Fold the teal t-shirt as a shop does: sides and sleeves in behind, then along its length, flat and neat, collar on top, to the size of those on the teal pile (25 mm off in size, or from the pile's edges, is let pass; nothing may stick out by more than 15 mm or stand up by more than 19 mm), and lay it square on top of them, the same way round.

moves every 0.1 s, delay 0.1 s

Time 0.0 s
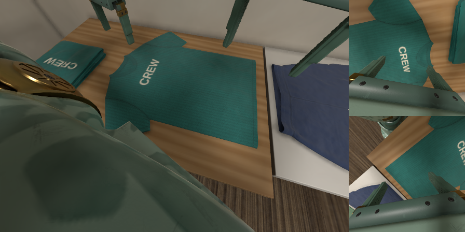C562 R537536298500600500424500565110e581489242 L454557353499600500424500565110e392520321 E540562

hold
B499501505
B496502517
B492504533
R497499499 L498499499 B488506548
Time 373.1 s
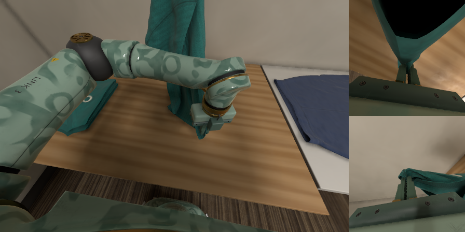C554 R507466382469518593531595492003e562500288 L525595300500600500599500510006e454536315 E509554

R512501505500503498500 L490494494500505500500
R514501506500503498500 L489493494501506500500
R515501506500503498500 L487492494501507500500
R518502506500504498500 L486491494501508500500
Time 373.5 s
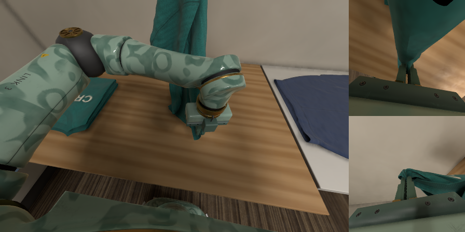C554 R513467384473519594534594491003e564500287 L520593298500600501600500502006e451534315 E509554

R519502506500505498500 L484491494501509500500
R520502506500505498500 L482490494502509500500
R522502505500505497500 L480488495502510500500
R524502504500505497500 L479486496501511500500
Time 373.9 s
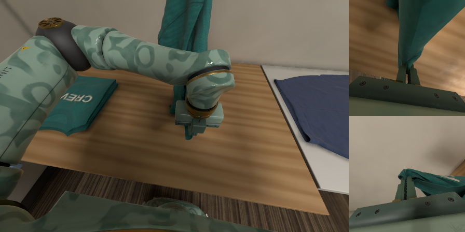C554 R521468387480520596536593488003e566500287 L513589296501600504599500489006e445531316 E509554

R524502503499505498500 L479485497501511501500
R524502502499505499500 L478485499502512501500
R524501501499504500500 L477485501503513501500
R525501501499504501500 L475485502503514501500
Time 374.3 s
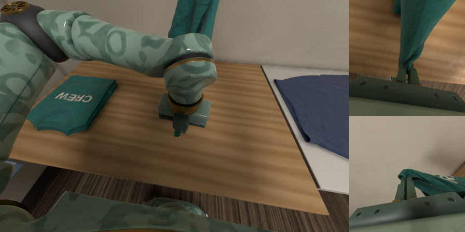C554 R532470389487522597537591484003e570500287 L504582296501600506596501472006e436525315 E509554

R526501500499504502500 L473484503503514502500
R526501499499504502500 L472483505503513502500
R526501498499503502500 L472482506503513502500
R527501498499504502500 L471482507503513501500
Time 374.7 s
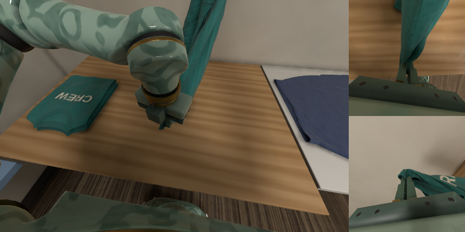C554 R543470389492523597534592481003e576501286 L492576298501599511588504453006e424519313 E509554

R527501497499504502500 L471482508503513501500
R525500495499504502500 L471481508503513502500
R526501493499504502500 L471480509504514502500
R526501491499503502500 L473479509504514502500
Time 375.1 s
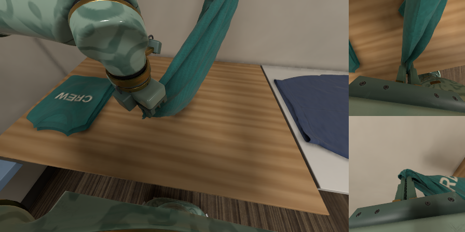C554 R554471387497525597530593477003e582502284 L480567302502599515577508437006e409513306 E509554

R525501490499503502500 L475478509503513502500
R524501489498504502500 L477478510504512502500
R523502487497504502500 L477477510505512502500
R522502483496504503500 L477475510506511503500
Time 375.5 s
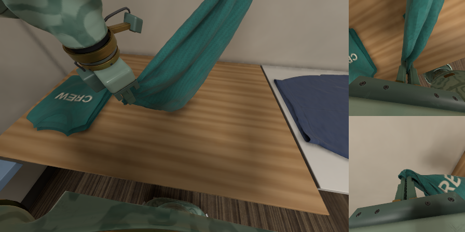C554 R565472383501527596526593474003e590503281 L469558306504598521564514424006e396510298 E509554

R522502480495504503500 L478472511508510503500
R522503477495503503500 L479471511508510503500
R521504475495503503500 L479470511508510503500
R520503473494503503500 L479468511508510503500
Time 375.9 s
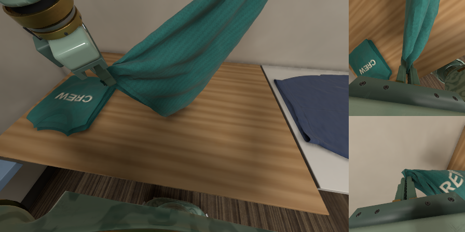C554 R574474374504533594520592466003e598502276 L460546311504595530551524417006e387507289 E509554

R519503471494504503500 L480467510508510503500
R518504470494504503500 L481467510508510503500
R518504470495504504500 L482467511509510503500
R517504470495503504500 L484467510509510503500
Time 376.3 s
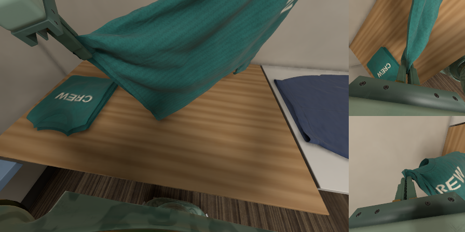C554 R582476362508541591514590458003e607502269 L451532316506591541537536414006e381505280 E509554

R515504470494503503500 L486467509508510504500e495499492
R513503470494503503500 L487468508508509504500
R511503471495504503500 L489470508509509503500
R510503471496504504500 L490470508509508504500e498499497
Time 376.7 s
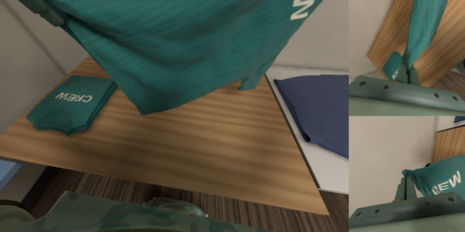C554 R588478349509548587507587451003e613501261 L445519321508586550523547415006e378504276 E509554

R508503471496504504500 L491470508509507504500e500498499
R507503470496504504500 L492471508509506504500e501498500
R505503469497504504500 L492472508509506504500e502497499
R504503468497504504500 L493473508509506505500e502495498
